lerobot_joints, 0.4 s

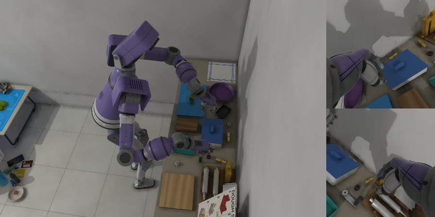R joints -10 43 28 122 39 -54 14, 399 -420 153, 26 -3 -97, 96 -12 26, 31, tips 15 24 124, 24 70 125, 6 70 125, -10 40 66. L joints 90 2 -85 85 42 -76 63, 488 -157 181, -4 2 -100, -92 38 5, 30, tips 15 -24 124, 24 -69 126, 7 -69 126, -10 -40 66. Torso joints 495. Base. Camera 74 -1239 1631, 8 62 -78, 98 -19 -5
{"right_j1.pos": -9.8, "right_j2.pos": 43.0, "right_j3.pos": 27.9, "right_j4.pos": 122.3, "right_j5.pos": 39.3, "right_j6.pos": -53.7, "right_j7.pos": 14.0, "right_grip.pos": 33, "right_thumb_x.pos": 15.0, "right_thumb_y.pos": 23.6, "right_thumb_z.pos": 124.4, "right_index_x.pos": 23.9, "right_index_y.pos": 69.8, "right_index_z.pos": 125.4, "right_middle_x.pos": 6.3, "right_middle_y.pos": 70.2, "right_middle_z.pos": 125.2, "right_ring_x.pos": -9.9, "right_ring_y.pos": 40.1, "right_ring_z.pos": 66.2, "left_j1.pos": 90.0, "left_j2.pos": 2.0, "left_j3.pos": -85.2, "left_j4.pos": 85.1, "left_j5.pos": 42.5, "left_j6.pos": -75.5, "left_j7.pos": 62.6, "left_grip.pos": 31, "left_thumb_x.pos": 14.9, "left_thumb_y.pos": -24.4, "left_thumb_z.pos": 124.4, "left_index_x.pos": 24.0, "left_index_y.pos": -69.5, "left_index_z.pos": 125.8, "left_middle_x.pos": 6.6, "left_middle_y.pos": -69.0, "left_middle_z.pos": 125.8, "left_ring_x.pos": -9.8, "left_ring_y.pos": -39.9, "left_ring_z.pos": 65.7, "t1.pos": 494.9, "forward.pos": 0.0, "left.pos": 0.0, "turn_left.pos": 0.0}

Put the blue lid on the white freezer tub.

{"done": true}
